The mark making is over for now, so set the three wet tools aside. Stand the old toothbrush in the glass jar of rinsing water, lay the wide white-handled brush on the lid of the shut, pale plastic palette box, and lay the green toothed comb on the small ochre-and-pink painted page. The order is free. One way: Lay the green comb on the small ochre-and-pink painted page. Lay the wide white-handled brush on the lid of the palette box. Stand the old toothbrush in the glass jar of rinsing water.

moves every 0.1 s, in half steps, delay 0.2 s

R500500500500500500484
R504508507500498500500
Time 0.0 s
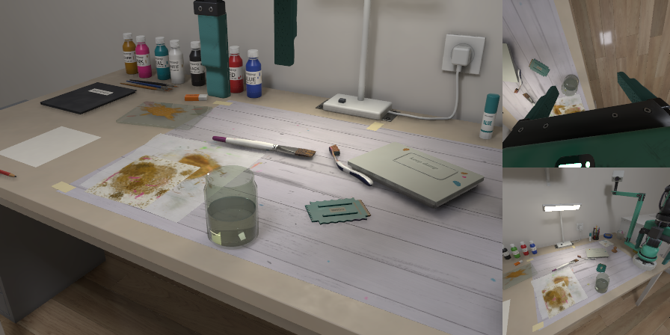C527 R500537372500600500446500416110

R512518519500494500500
R525540541500486500500
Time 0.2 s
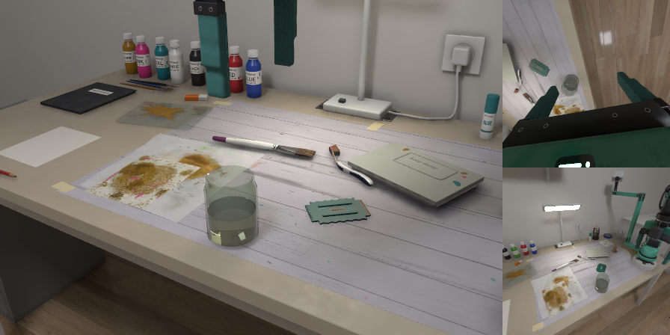C527 R500538372500600500446500416102

R538562564500478500500
R549578581500474500500
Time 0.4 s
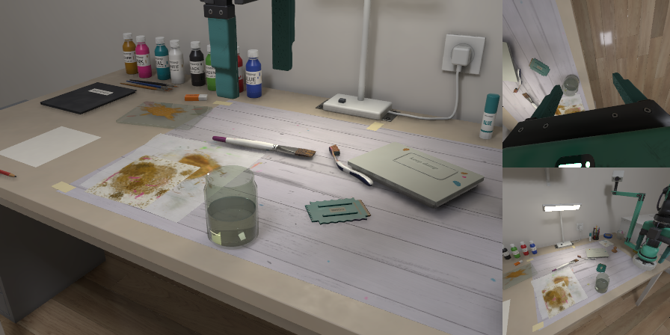C527 R502540375500600500448500414094

R555586591500470500500
R556590593500470500500
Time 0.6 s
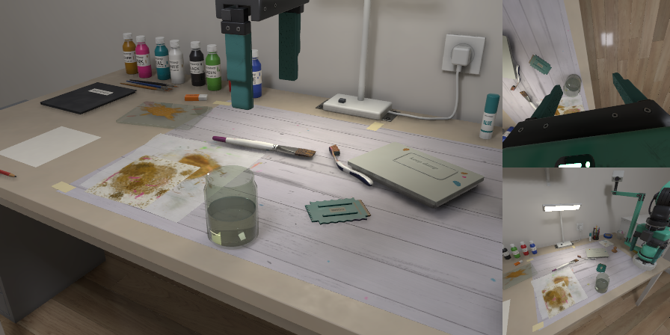C527 R505546381500600500455500411094

R556592593500468500500
R558592594500470500500
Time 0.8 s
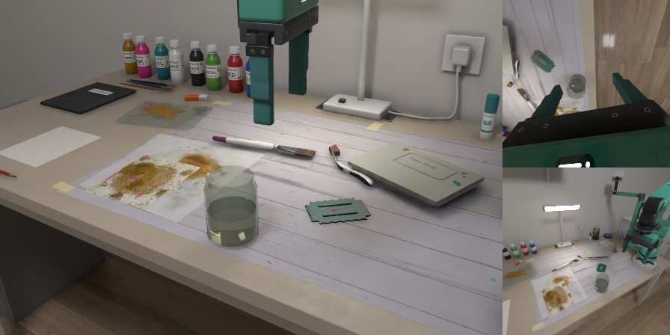C527 R510554389500600500463500407094

R558592594500468500500
R558592596500470500500
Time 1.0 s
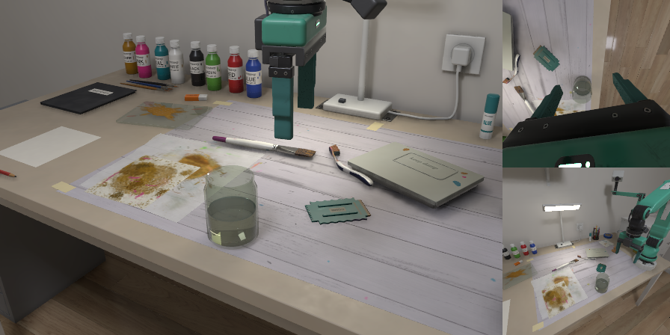C527 R514562397500600500471500404094

R556592595500468500500
R556594593500468500500
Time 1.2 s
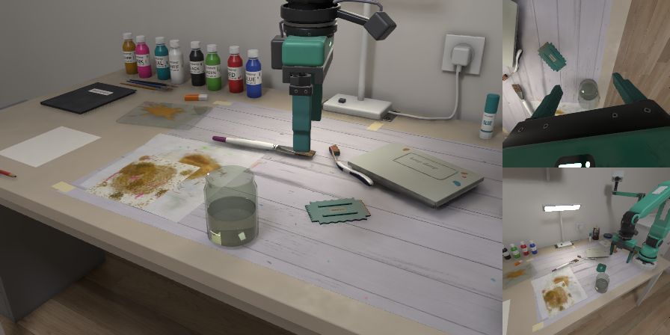C527 R519569405500600500480500402094

R555596591500468500500
R550602584502468500500
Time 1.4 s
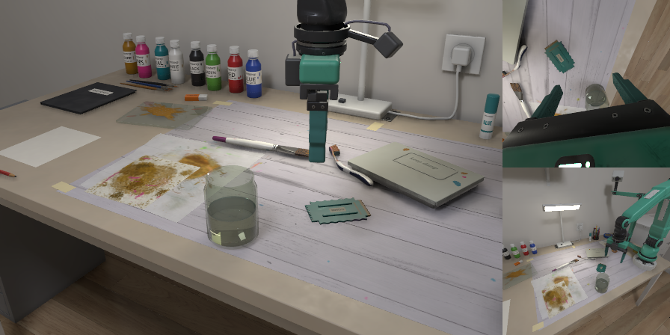C527 R524577413500600500489500401094

R544610576502468500500
R534602557502472500500
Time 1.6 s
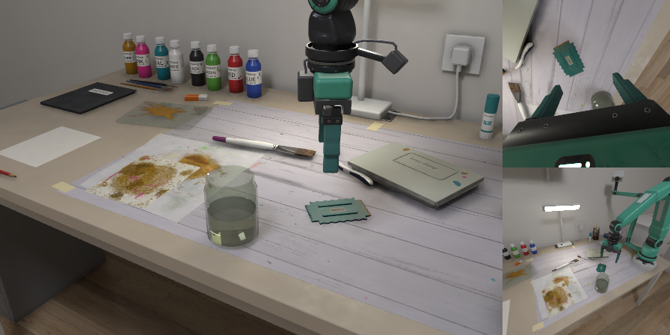C527 R528585420500600500498500400094

R522586538500478500500
R512556519500486500500
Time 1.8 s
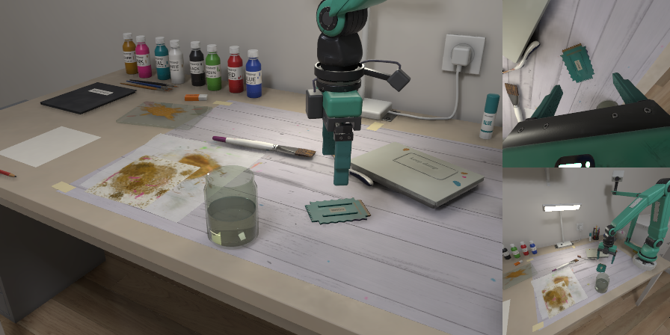C527 R531594426500600500507500400094

R504530507
R501512502
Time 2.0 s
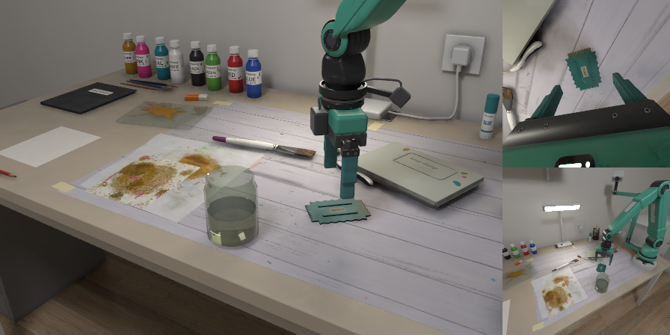C527 R533600428500600500512500401094

hold
hold
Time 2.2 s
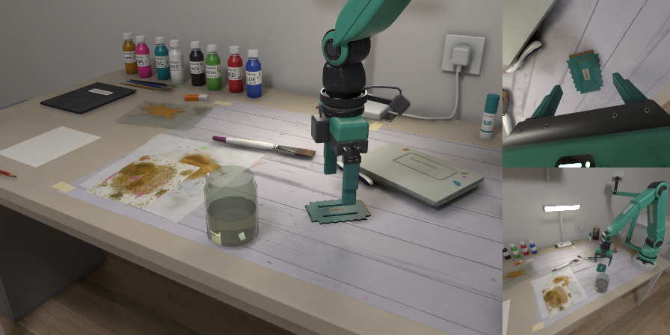C527 R533601428500600500513500401094

hold
R500512500
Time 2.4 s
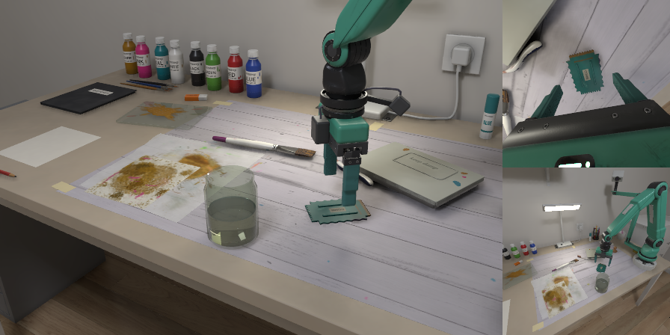C527 R533602428500600500513500401094

R500528500
R500544500
R498552500
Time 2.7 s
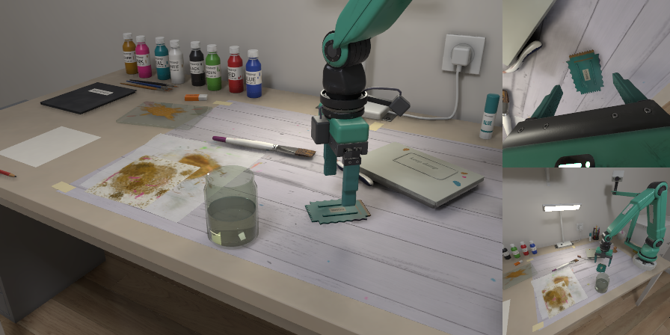C527 R533603428500600500513500401094

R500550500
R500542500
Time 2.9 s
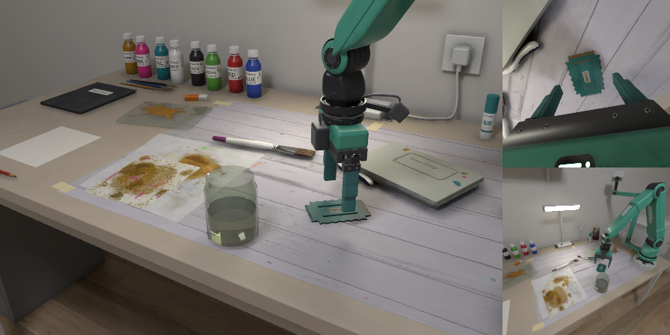C527 R533606428500600500513500401094

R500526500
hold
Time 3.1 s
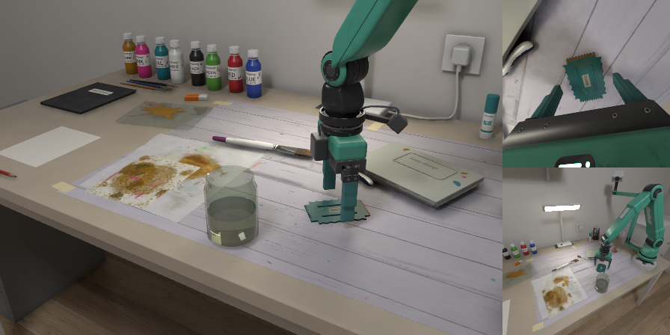C527 R533611428500600500513500401094

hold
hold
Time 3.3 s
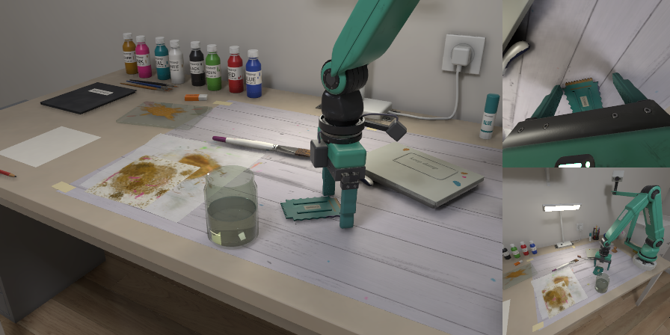C527 R533612428500600500513500401094

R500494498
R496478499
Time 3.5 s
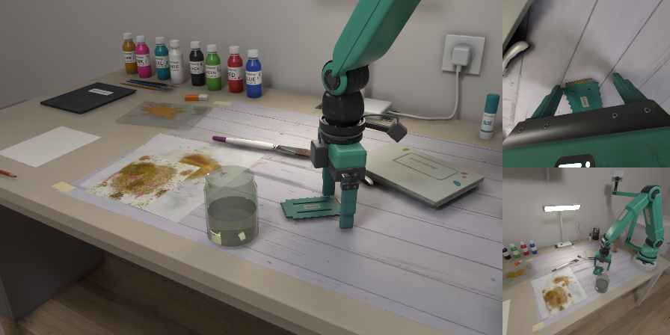C527 R533612428499600501513501401094

R474458504
R448446511
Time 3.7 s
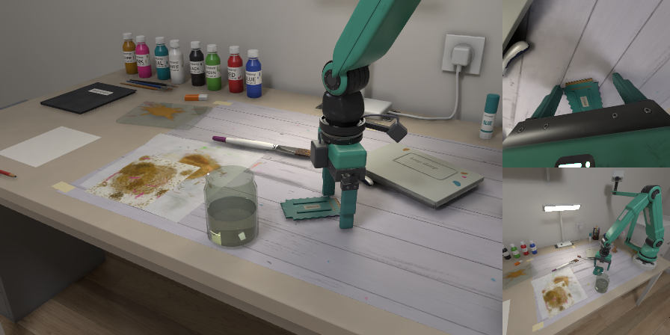C527 R533612428500600500513501401094

R440454511
R446468510
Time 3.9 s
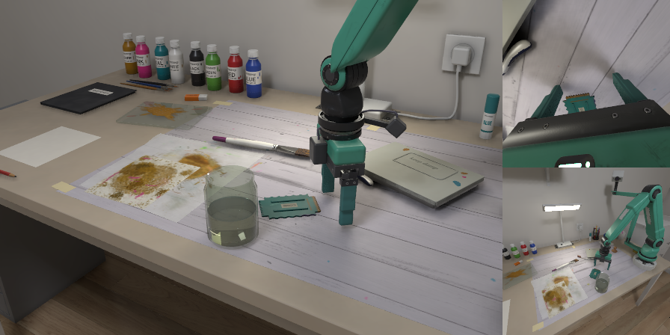C527 R531608429500600500513500401094

R466484506
hold
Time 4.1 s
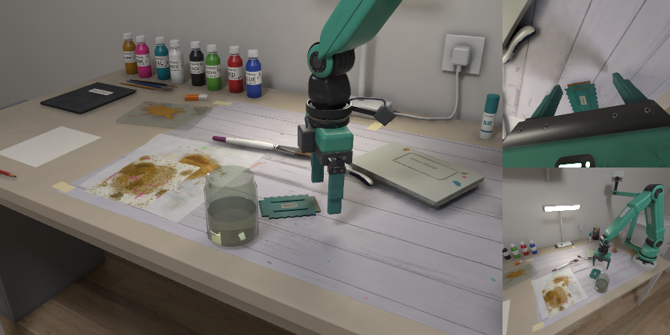C527 R525604430500600500513500401094

hold
hold
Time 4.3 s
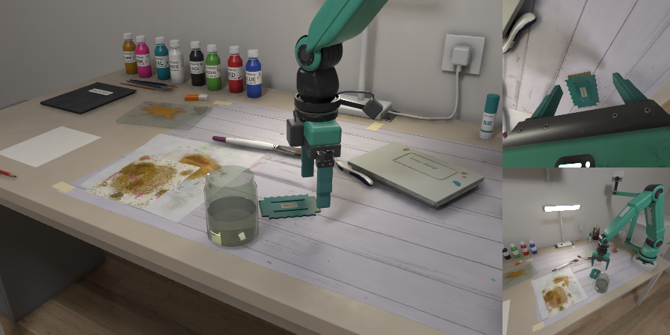C527 R522603430500600500513500401094

hold
R489502504
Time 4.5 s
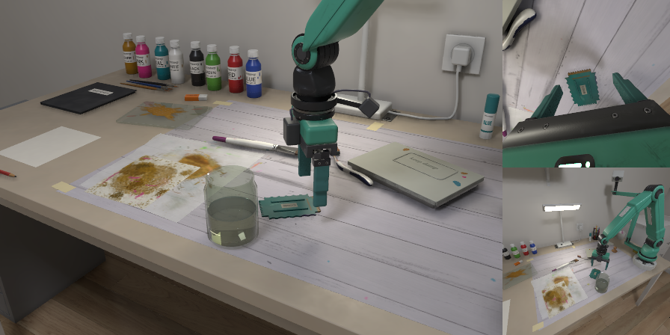C527 R522603430500600500513500401094

R478506507500502500500
R456516512500504500500
R445528516500506500500
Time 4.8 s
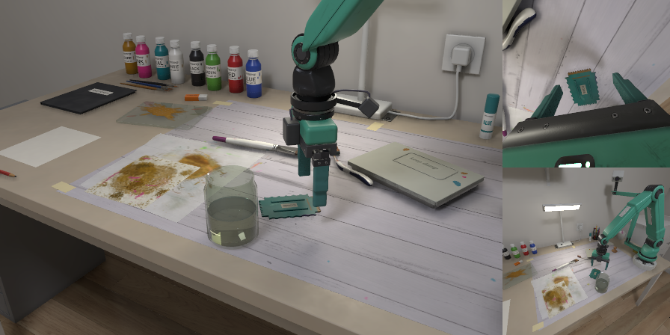C527 R521603430500600500513500401094

R454538514
R473544508
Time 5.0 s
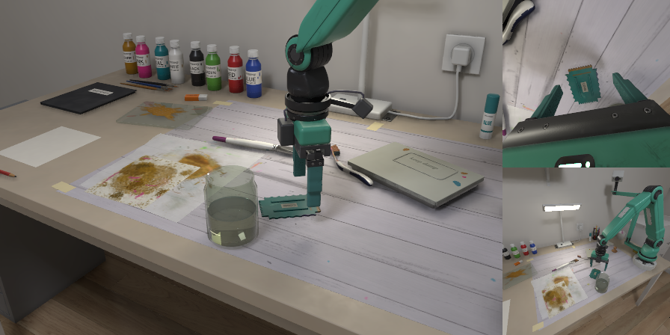C527 R518604431500600500512500401094

R491542502
R498536500
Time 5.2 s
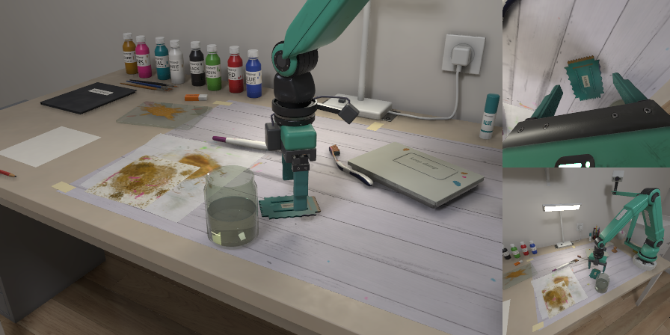C527 R514607433500600500511500401094

R500522500
hold
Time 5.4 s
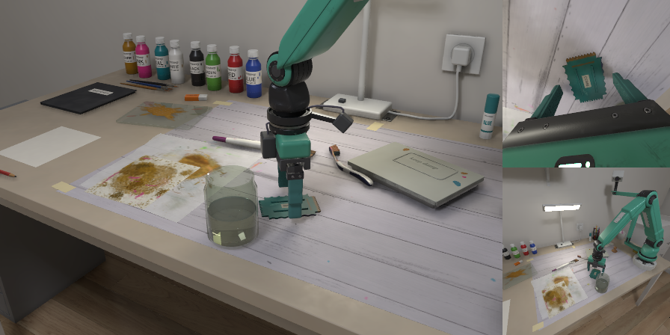C527 R513611433500600500510500401094

R500506500
hold
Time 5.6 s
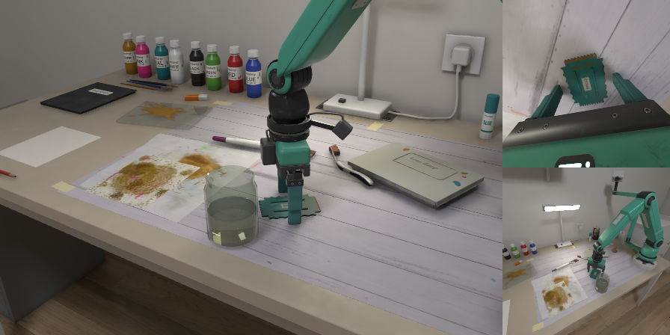C527 R513612433500600500510500401094

hold
R500504498500500500467
R500502498
hold
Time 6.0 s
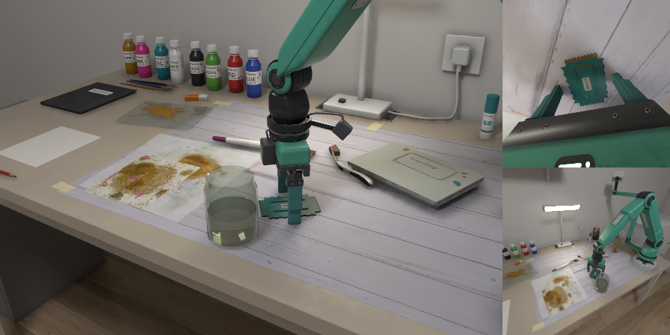C527 R513612433500600500510500401094

R500498500
R500482500500502500500
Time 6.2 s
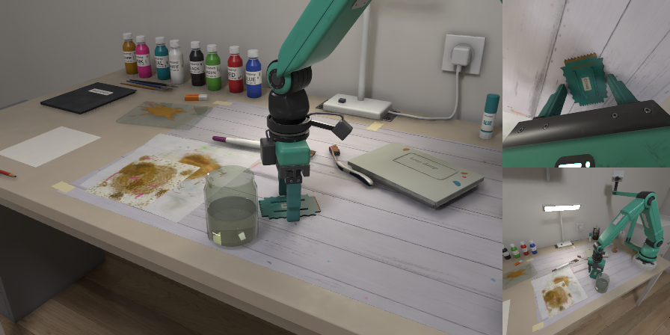C527 R513612433500600500510500401069

R496460501501506502500
R477430511503516505500
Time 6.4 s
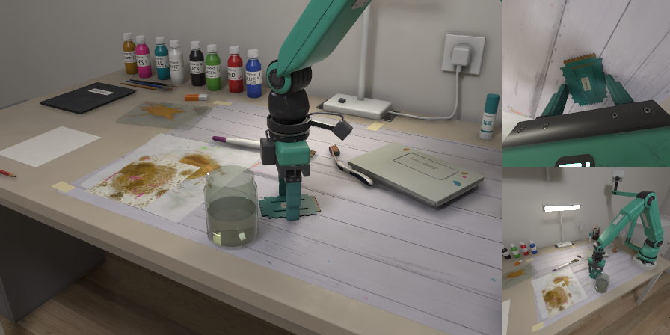C527 R513612433500600500510500401069

R452412522504528507500
R420418535506536508500
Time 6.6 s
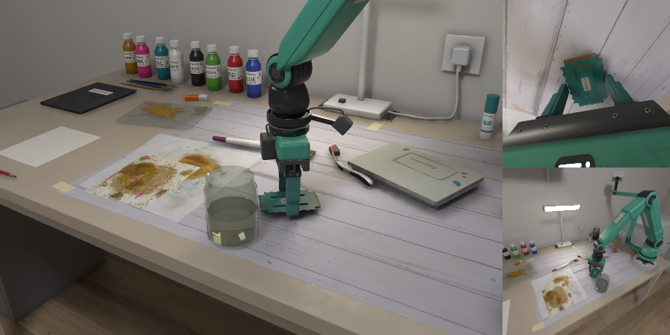C527 R512607433499600501507501400069

R393438545506538510500
R377464553506536510500
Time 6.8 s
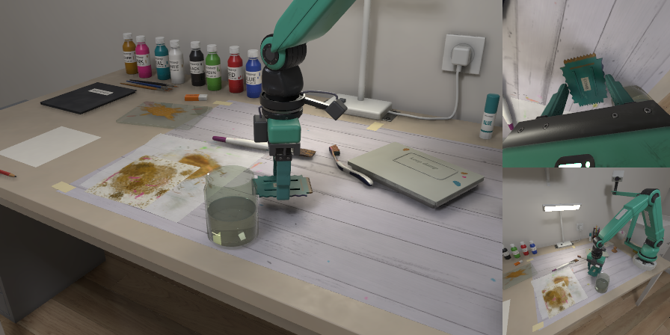C527 R506600435497600502497502400069

R368484555504534511500
R365494559504534511500
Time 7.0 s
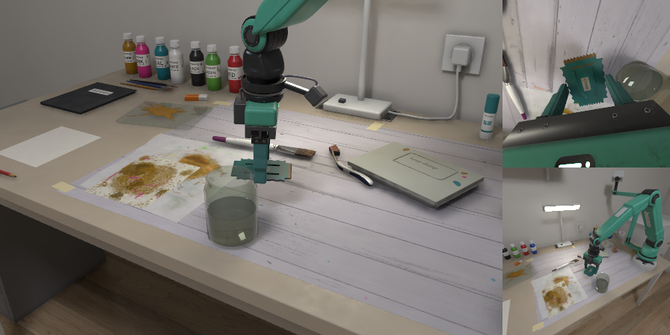C527 R496596440495600504486504401069

R364498557504532511500
R368500555504532511500
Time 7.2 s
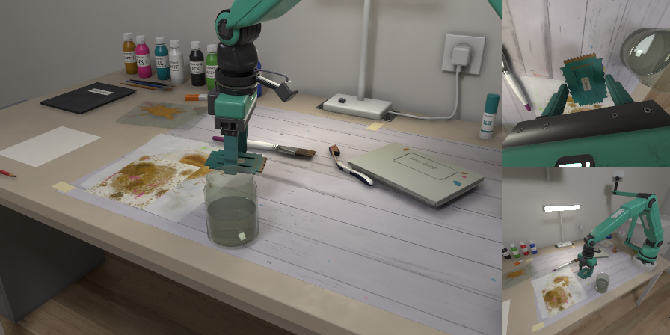C527 R485595444493600506476504403069

R375502553504530511500
R388506548502528511500
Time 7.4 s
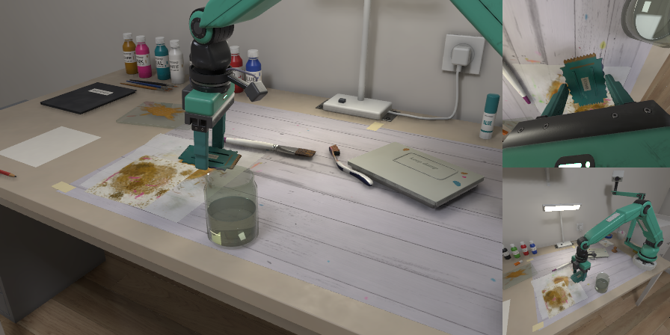C527 R474595449491599507467504406069

R402512543502526511500
R411518539502524511500
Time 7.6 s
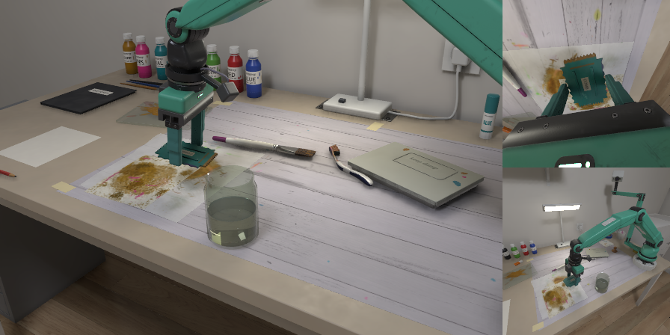C527 R464595453489599509459503409069

R420534533502524511500
R432550529502526511500
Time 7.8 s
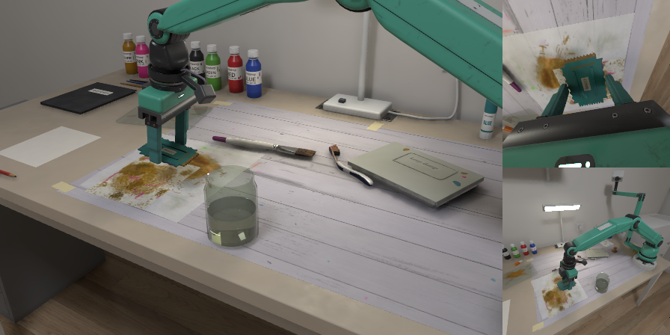C527 R456596456487599510453502412069

R452560520500520508500
R474560513
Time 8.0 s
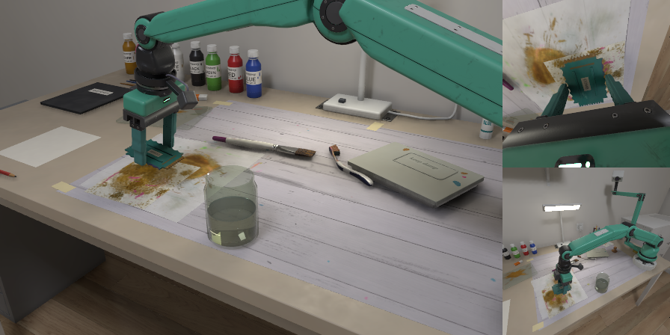C527 R450600459485598511446501416069

R490552506
R498544501
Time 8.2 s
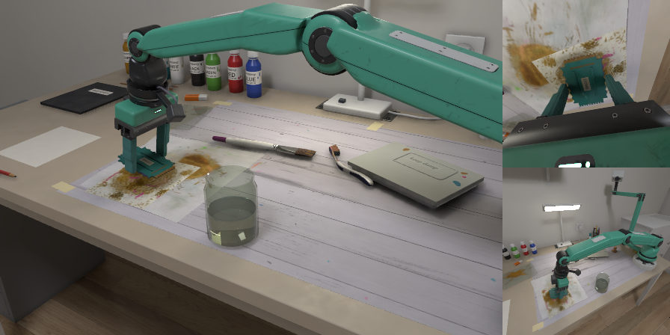C527 R447605460484598512442500418069

R500530500
R500518500
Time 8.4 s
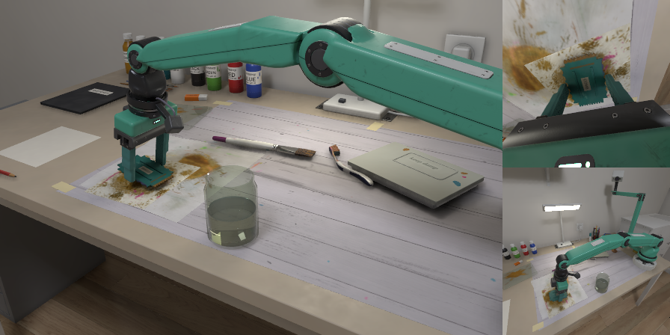C527 R447609460483598512442500418069

hold
hold
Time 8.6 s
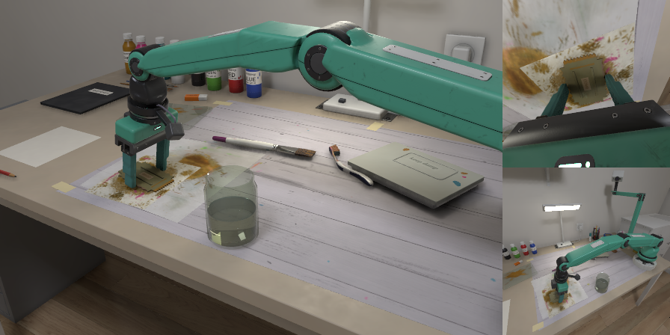C527 R447611460483598512442500418069

hold
R500500500500502500514
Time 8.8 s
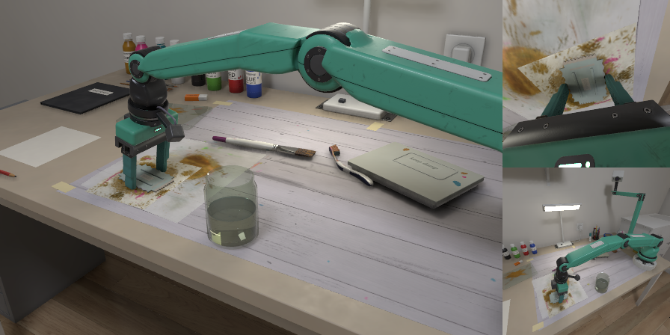C527 R447611460483598512442500418069

hold
hold
hold
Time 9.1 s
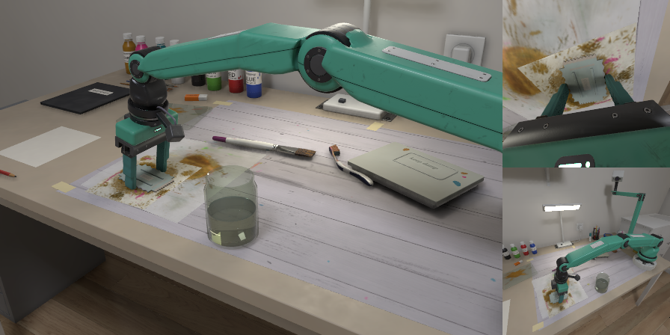C527 R447611460483598512442500419072

R500498500
R500484500
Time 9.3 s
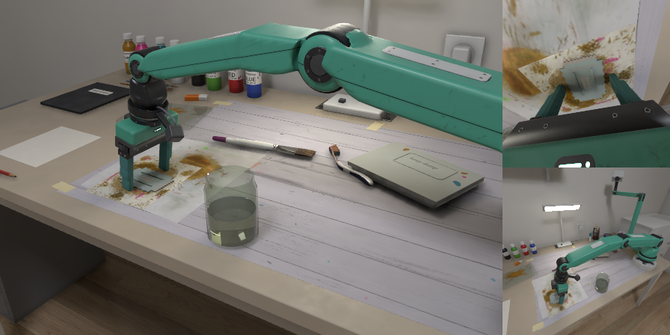C527 R447611460483598512441500419083

R501468502500498500500
R520444511499494496500
R544428525498490491500
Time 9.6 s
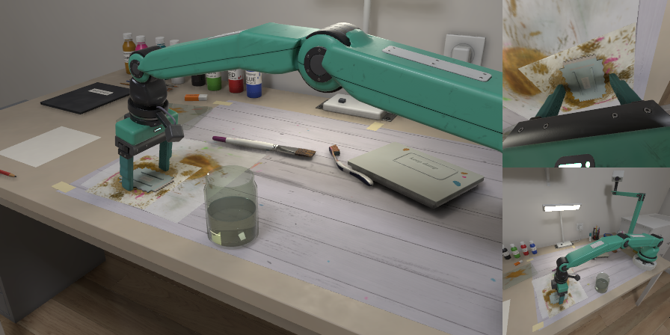C527 R447610460483598512441500419083

R575432540496488489500
R597448551496486489500
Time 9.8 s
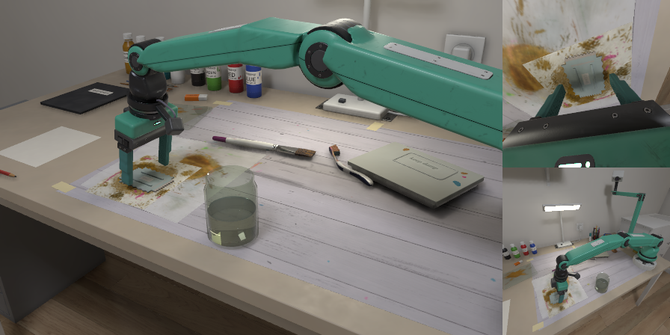C527 R448606461484598512443500418083

R612470559496488489500
R617484562496488489500
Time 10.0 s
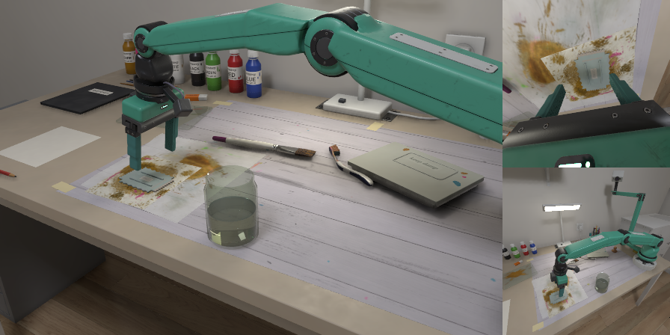C527 R455600465487599510446502416083

R621492563494488488500
R621494563494488490500
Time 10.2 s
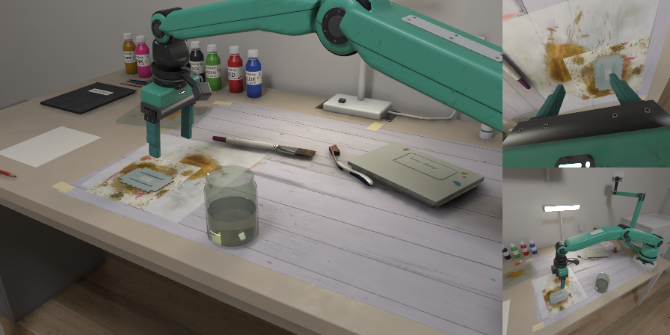C527 R464597470490599509449503414083

R621496563494488490500
R619498563494488490500
